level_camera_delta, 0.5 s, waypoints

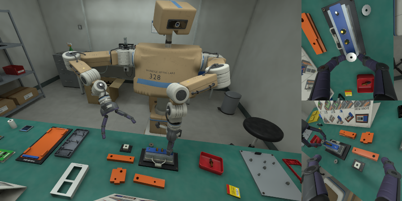R -145 481 516, 47 71 -52, -88 40 -25, 126, tips 0 -84 140, 0 84 141. L 113 549 460, 0 100 0, 39 0 92, 31, tips 0 24 146, 0 -23 147. Base. Camera 641, 1 51 86, 100 -3 0

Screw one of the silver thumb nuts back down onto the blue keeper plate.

R500500500i500500500 L500501500500500500491t500495500i500505500
